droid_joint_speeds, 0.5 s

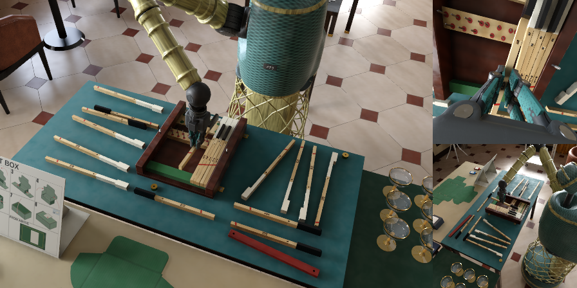R joints 137 35 34 121 -69 -53 69, 637 -192 925, 4 -2 -100, 15 99 -1, 11. Torso joints 587. Base. Camera 1642 158 2050, -66 -18 -73, -28 96 2

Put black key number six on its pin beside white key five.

[-0.08, -0.06, 0.02, 0.00, -0.06, 0.06, 0.00, 1.00, 0.002, 0.000, 0.000, 0.000]
